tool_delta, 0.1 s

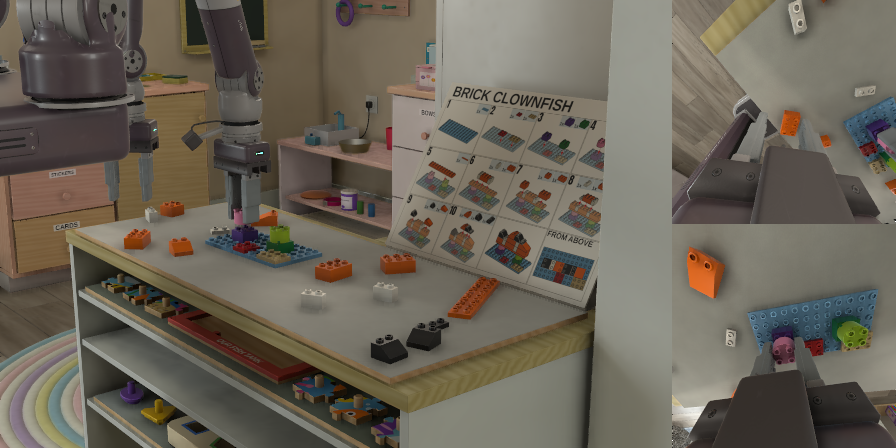R -158 409 1647, 0 100 0, 66 0 -75, 30. L -351 381 1684, 0 100 0, 99 0 -11, 46. Base. Camera 472, 0 25 97, 100 1 0

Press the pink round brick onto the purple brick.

R501499502500500501470 L500500500 B500500500
